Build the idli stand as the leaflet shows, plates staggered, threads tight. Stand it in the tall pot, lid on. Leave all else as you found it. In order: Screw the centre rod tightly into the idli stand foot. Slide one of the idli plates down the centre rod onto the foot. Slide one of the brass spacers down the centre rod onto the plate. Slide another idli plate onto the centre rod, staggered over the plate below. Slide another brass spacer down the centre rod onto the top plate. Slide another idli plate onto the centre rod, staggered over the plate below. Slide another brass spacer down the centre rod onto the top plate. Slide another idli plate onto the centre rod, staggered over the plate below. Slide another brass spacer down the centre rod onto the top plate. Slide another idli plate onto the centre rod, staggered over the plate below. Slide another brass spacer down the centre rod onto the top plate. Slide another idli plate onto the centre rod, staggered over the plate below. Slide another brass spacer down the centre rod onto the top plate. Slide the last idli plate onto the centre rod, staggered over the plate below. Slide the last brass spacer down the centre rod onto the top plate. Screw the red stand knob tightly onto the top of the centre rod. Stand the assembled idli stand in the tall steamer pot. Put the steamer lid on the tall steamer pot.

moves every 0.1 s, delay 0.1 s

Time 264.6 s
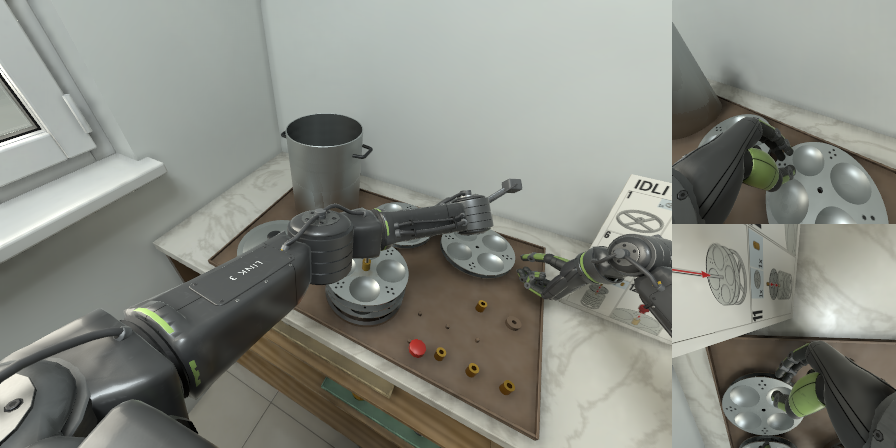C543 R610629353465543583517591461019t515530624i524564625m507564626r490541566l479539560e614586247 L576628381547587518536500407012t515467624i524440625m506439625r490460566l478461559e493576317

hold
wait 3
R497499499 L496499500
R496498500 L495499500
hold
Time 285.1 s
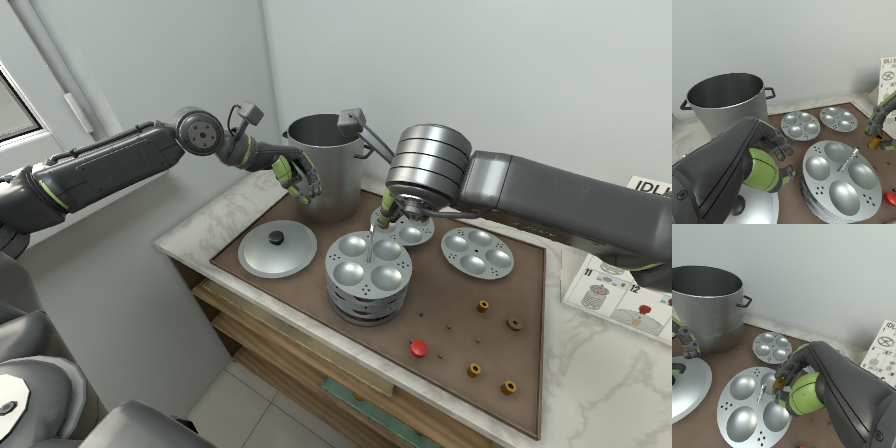C543 R522581340473594522563500578010t515534624i523560626m506558625r490543556l478541551e589549280 L485586363553581475457500410012t515467624i524440625m506440625r490460566l478461559e391559305

R489505507
R494505504502500499500
R498505501
R500505499
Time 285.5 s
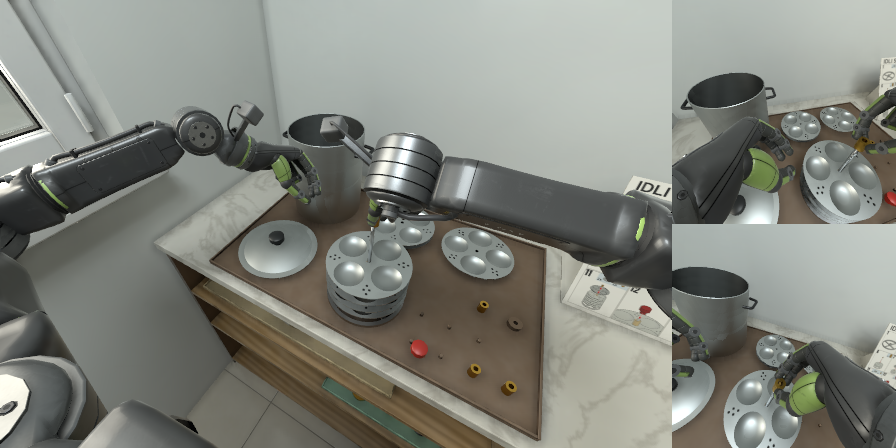C543 R518583344475594524563496578010t514534624i523560626m506559625r490543556l478541551e585550282 L485586363553581475457500410012t515467624i524440625m506440625r490460566l478461559e391559305

R501502498
hold
hold
hold
R501504499
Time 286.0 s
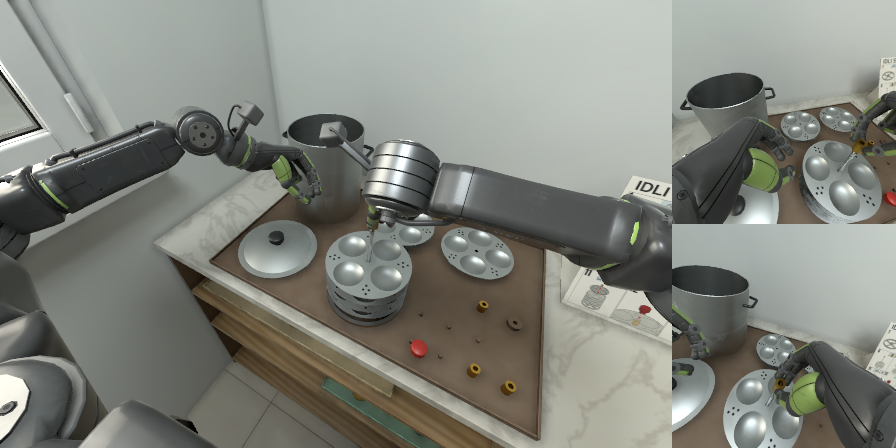C543 R518585344475594525563496578010t514534624i523560626m506559625r490543556l478541551e584551283 L485586363553581475457500410012t515467624i524440625m506440625r490460566l478461559e391559305

R501510498t503509498
R501520498
R501529498
R501535498
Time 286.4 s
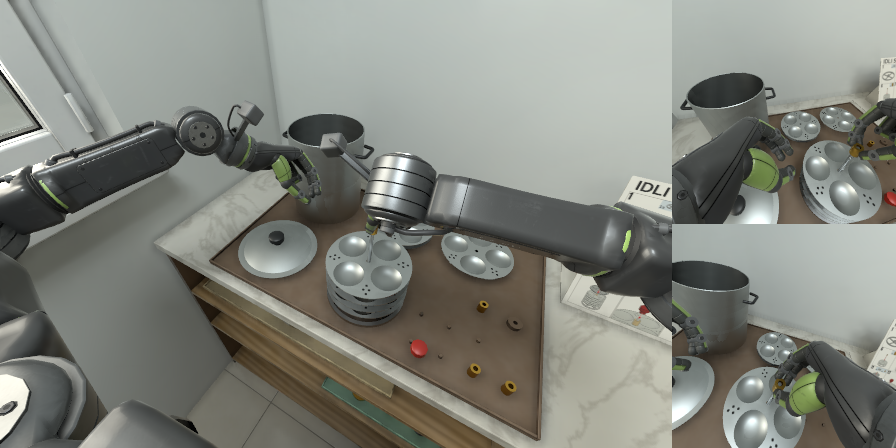C543 R518590344475594525563496578010t514534624i523560626m506558625r490543556l478541551e585553283 L485586363553581475457500410012t515467624i524440625m506440625r490460566l478461559e391559305

R500537498
R500530498
R501521499
R501513499t501510497m500496499
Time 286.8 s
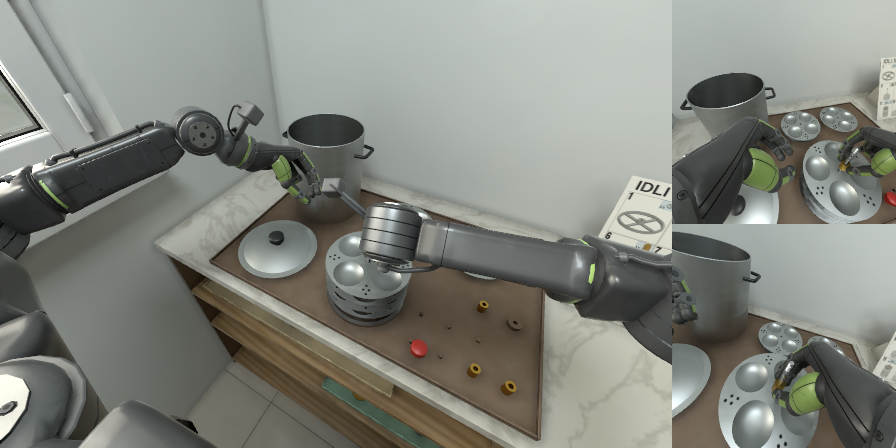C543 R518605344475594525563496578010t515534624i523560626m506558625r490543556l478541551e585561282 L485586363553581475457500410012t515467624i524440625m506440625r490460566l478461559e391559305

R501507498t501508498i499495498m500497499
R501503498t500503499i500498499m500499499
Rt500499500i500501500m500501500
Rt500497500i500503500m500503500
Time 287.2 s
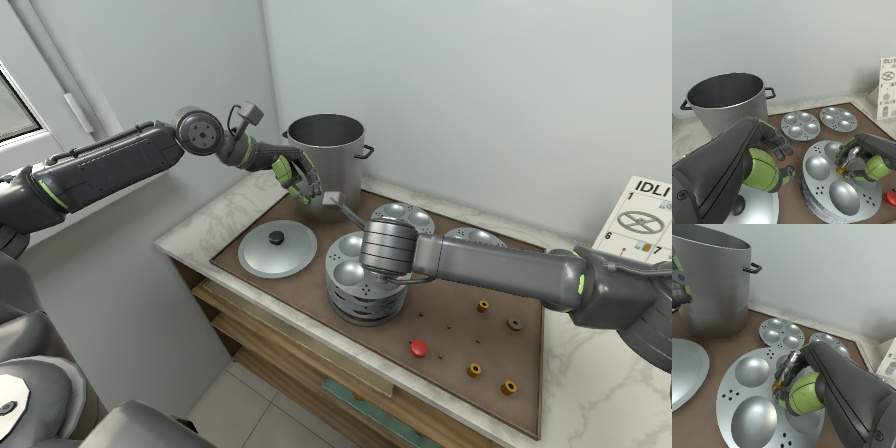C543 R518610344475594525563496578011t514534624i524560626m506558625r490543556l478541551e585563282 L485586363553581475457500410012t515467624i524440625m506440625r490460566l478461559e391559305

Rt500495500i500505500m500505500
Rt501494500i500506500m500508500r500498503l500500503
Rt501496500i500504500m500506500r500499503l500499503
Rr500498506l501498505
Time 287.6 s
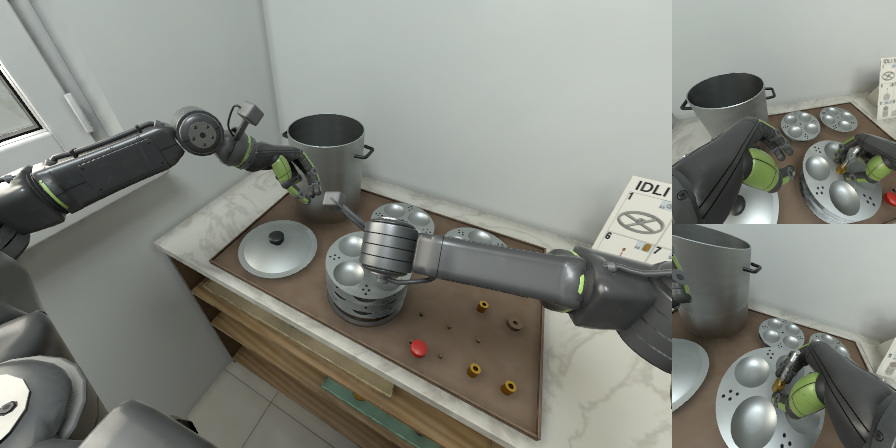C543 R518610344475594525563496578021t515528624i524566626m506564625r490543557l478541552e585563282 L485586363553581475457500410012t515467624i524440625m506440625r490460566l478461559e391559305

Rr500499504l500499503
hold
Rr500500502l500500502
Rr500500502
Rr500500502
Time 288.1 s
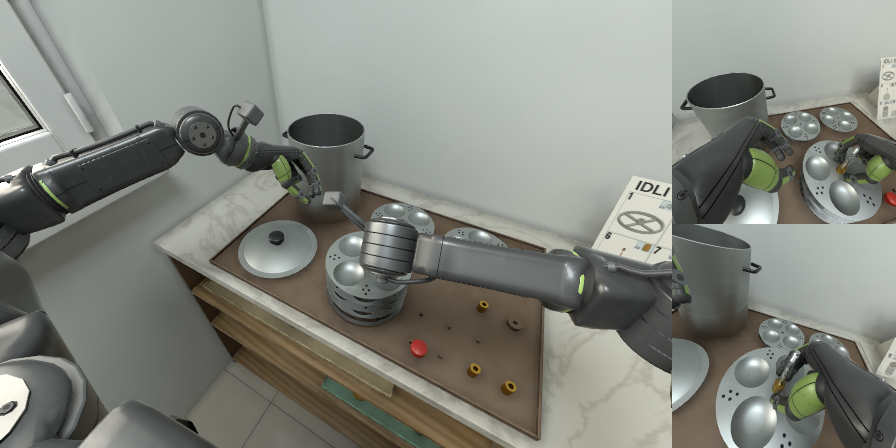C543 R518610344475594525563496578026t515527624i524567626m506567625r490541563l478540557e585563282 L485586363553581475457500410012t515467624i524440625m506440625r490460566l478461559e391559305

R501498498r500500502l500500502 L501500498500499500500
R506494494 L503506493500497501500
R512489490500501501500t500501500i500499500m500499500r500499501l501499501 L505513487500494501500
R517487491499503503500t500504499i500497499m500498499e514499493 L510520485500489501500
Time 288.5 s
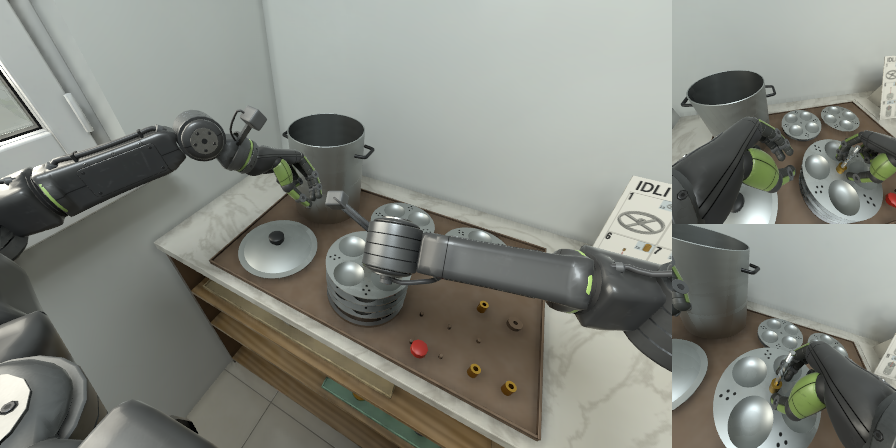C543 R520608342475594525563496577026t515527624i524567626m506567625r490541565l478540559e586563281 L486589362553581476460500408012t515467624i524440625m506440625r490460566l478461559e391559304

R521489496498507506500t500503500i500497500m500497500 L517525487500486502500
R525495507497514513500t500503500i500498500m500499500 L530524502501484502500
R529499517496521519500t500506498i500497499m500498499r500501498l500501498 L541523521501481502500
R533501524495525522500t500501500i500499500m501500500r500501500l500501500 L546522534500480503500
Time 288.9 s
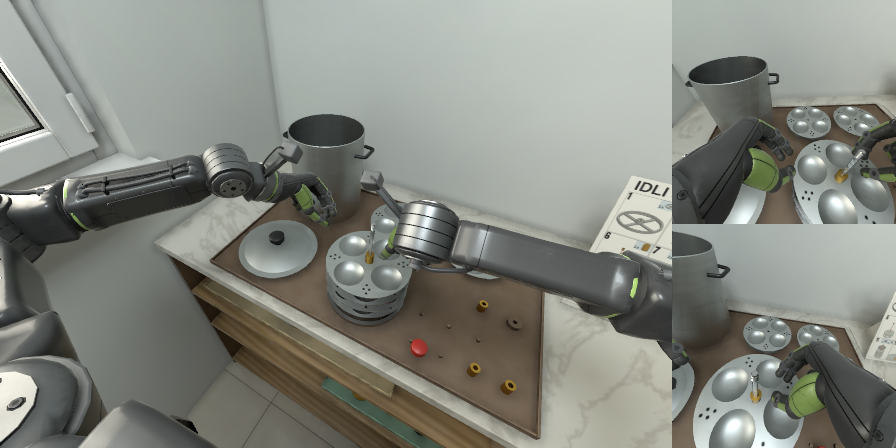C543 R529604344466590526574509566019t515530624i524564625m506565625r490540566l479539559e593564278 L496599362555583489481499402012t515467624i524440625m506440625r490460566l478461559e394562308

R536501526494527524500t500503500i500498500m500498500r500500499 L546521540500481503500
R536500525494528525500t500498501i500501501m500501501r500500501l500500501 L543521543501481502500
R535500524495528525500t500504499i500498499m500498499r500500499l500500499 L540521543501481502500
R535503523495528525500t500497501i500501500m500500501r500500501l500499501 L537521541501482503500e562512520
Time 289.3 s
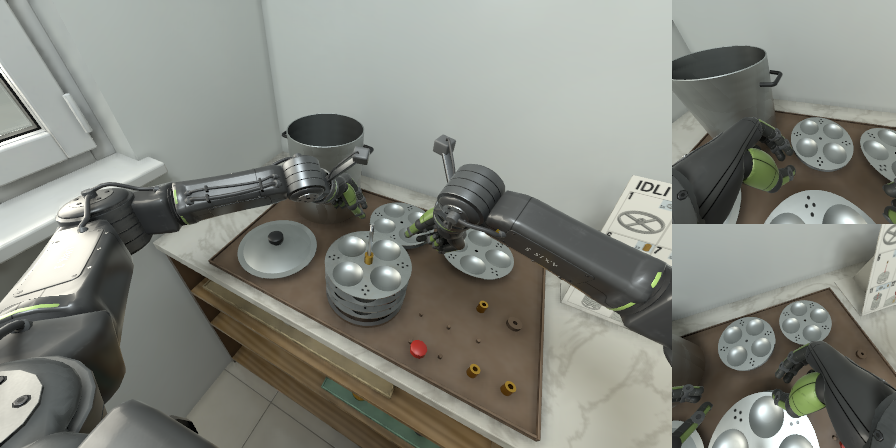C543 R543605356447576537585544530016t515533624i524563625m506564625r490540565l479540559e597569274 L515610380553585503509498400012t515467624i524440625m506440625r490460566l478461559e417571323

R534508522495528525500 L535521539501484503500
R531514521495528525500m500501501 L530518536501486502500
R528520520495527524500 L524517531501488501500
R524523517495526522500 L514516526501492501500
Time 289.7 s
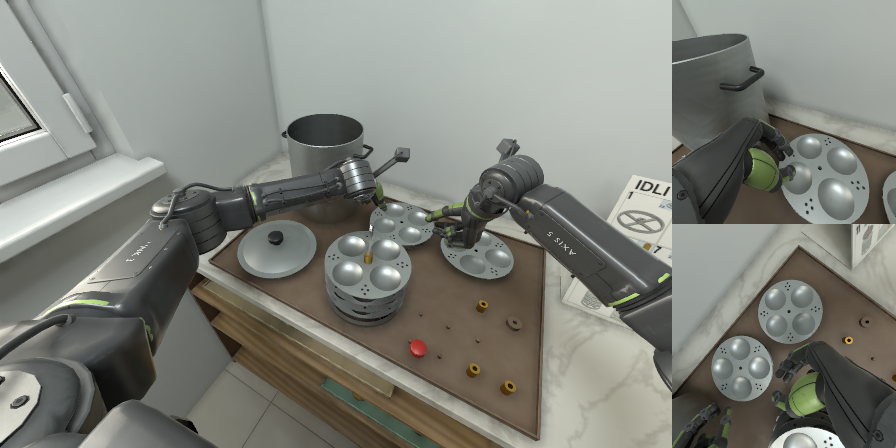C543 R558609367441558556565575491018t515530625i524563625m506564626r490540566l479539560e597575272 L529620397548586515531499405012t515467624i524440625m506440625r490460566l478461559e442576329

R521524514495523520500 L506516520
R516523511496519517500 L501513514501498500500
R512522510497516514500 L499509509
R507521508499511509500 L499504504
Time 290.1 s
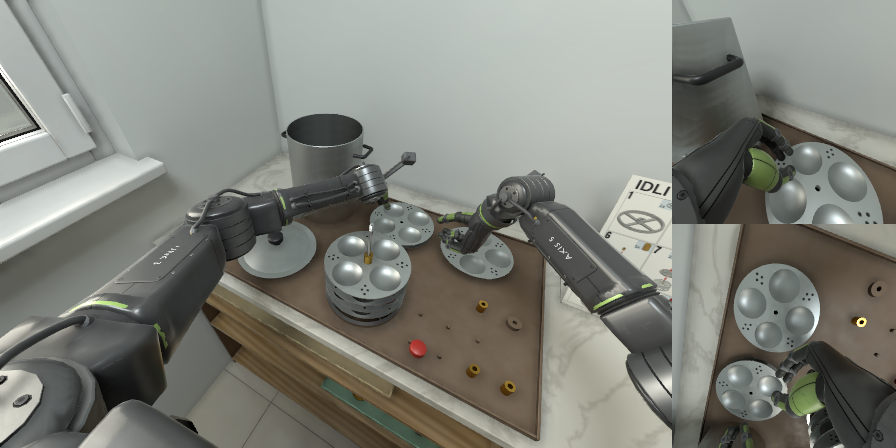C543 R567620374446545571534589469019t515530625i524563625m506564626r490540566l479539560e593581272 L531627405547587518536500407012t515467624i524440625m506440625r490460566l478461559e454579329

R502521506499506505500 L499500500500500500500
R499516504500503502500
R497511502
R499505500
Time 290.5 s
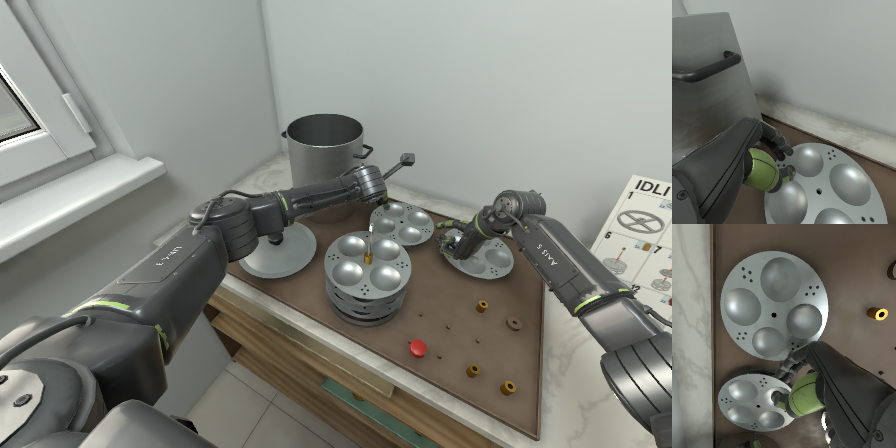C543 R568628377450542575524591465019t515530625i524563625m506564626r490540566l479539560e589584274 L531628406547587518536500407012t515467624i524440625m506440625r490460566l478461559e455579329

R500500499500500500500
hold
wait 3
R498498498
hold
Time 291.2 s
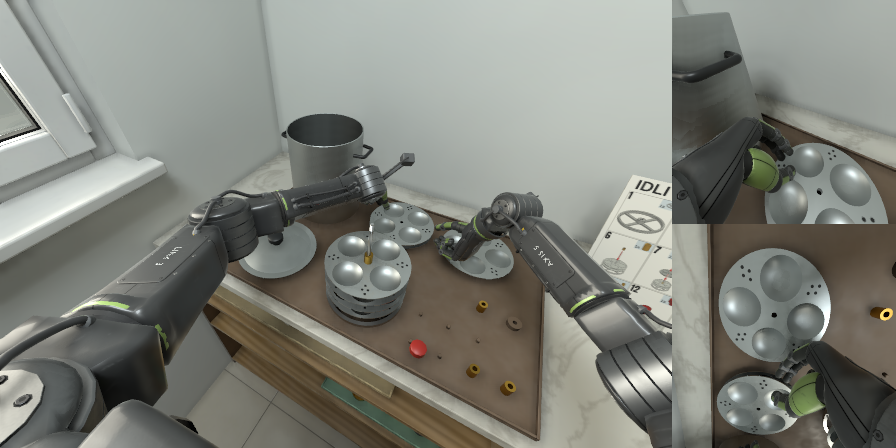C543 R568629378450542575524591465019t515530625i524563625m506564626r490540566l479539560e588584274 L531628406547587518536500407012t515467624i524440625m506440625r490460566l478461559e455579329

hold
hold
L497505498
L495512498
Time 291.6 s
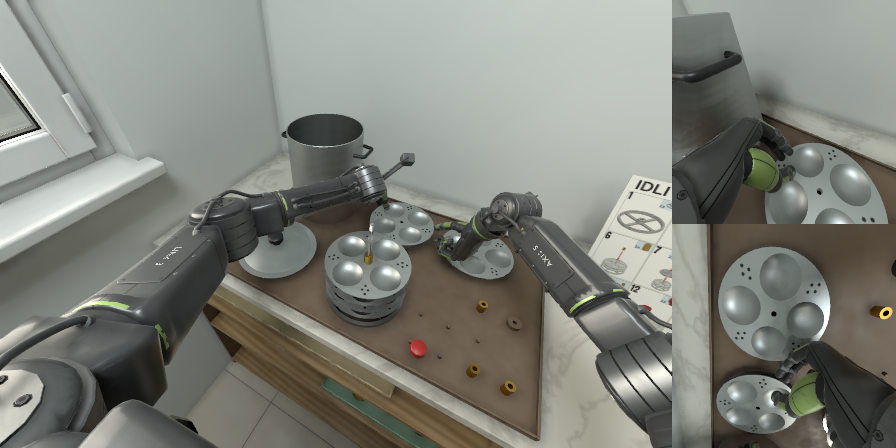C543 R567629378450542575524591465019t515530625i524563625m506564626r490540566l479539560e588584274 L531628406547586518536500407012t515467624i524440625m506440625r490460566l478461559e455579329

L495513498
L496510499e502502499
L498509499
L500507498
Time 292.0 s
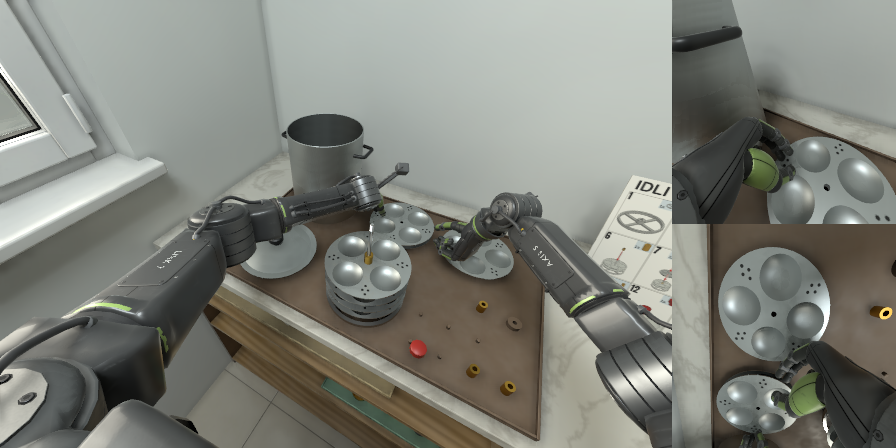C543 R567629378450542575524591465019t515530625i524563625m506564626r490540566l479539560e588585274 L529634406547587518536500407012t515467624i524440625m506440625r490460566l478461559e454581328

L500506497
L500505498
L500503499
hold
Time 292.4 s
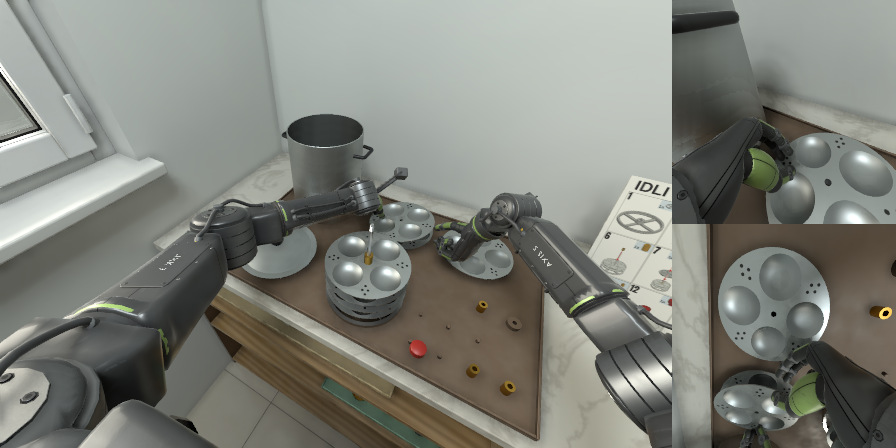C543 R567629378450542575524591465019t515530625i524563625m506564626r490540566l479539560e588585274 L529636406547586518536500407012t515467624i524440625m506439625r490460566l478461559e455582328

hold
R496502504500501500500
R492505508 Lm501500500
R491505509500501500500 Lt500500501
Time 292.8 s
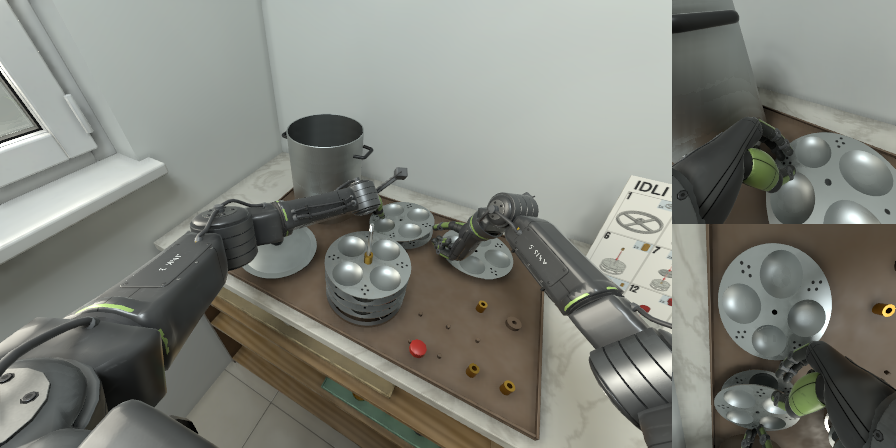C543 R566630380450542576524591465019t515530625i524563625m506564626r490540566l479539560e586584275 L529637406547586518536500407012t515467624i524440625m506440625r490460566l478461559e455583328

R492503510t500506500i500496500m500494500
R493502509
R494500508t500506500i500495500m500494500
R497499504t500505500i500495500m500494500 Lm499500501
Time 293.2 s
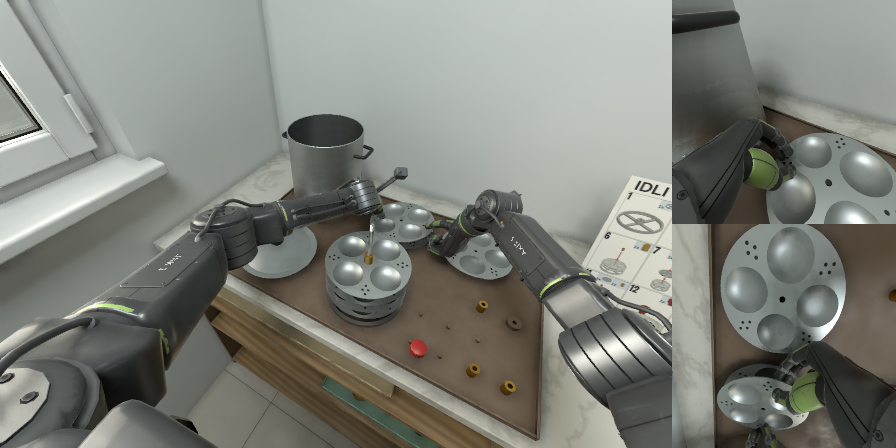C543 R563632384450542576523591465009t515535625i524560625m506559626r490540566l479539560e579582280 L529636406547586518536500407011t516466625i524440625m507440625r490460566l478461559e455582328

Rt500505500i500495500m500494500 Lt499501500
Rt500505500i500495500m500494500
Rt500501499i500495500m500499499 L501501498
Rt500509497i499497499m500495497 L501496498t499501500
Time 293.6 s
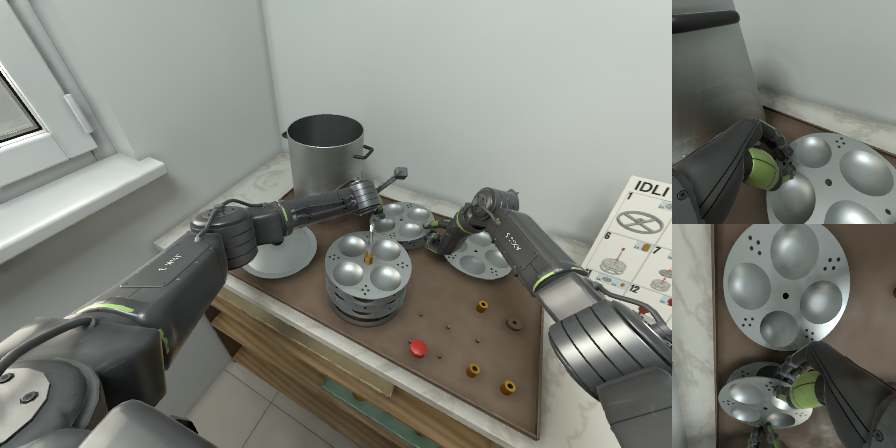C543 R562632385451542576523591465000t515539625i524554626m507554627r490540566l479539560e576580282 L529636406547586518536500407012t515466625i524440625m506440626r490460566l478461559e455582328

Rt502523490i498492495m499488493r500500498l501501498 L500489498m500500499
Rt505535482i496486492m498482490r500500497l501500497 L500484499500500500500m500500499
Rt505537479i496483491m497480488l501500497 L500484498
Rr500500497l501500497 L500490497t500499499
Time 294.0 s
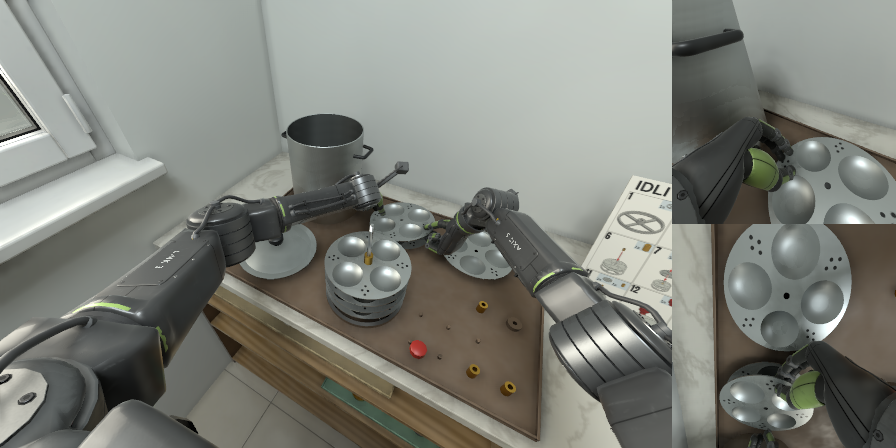C543 R562632385450542576523591465000t515542624i522553624m507553626r490540564l479539558e576580281 L529632405547587518536500407012t515467625i524440625m506440625r490460566l478461559e454581328

Rt506535480r500500497 L500496498
R500499497l500500498
Rr500500497l500500498
hold
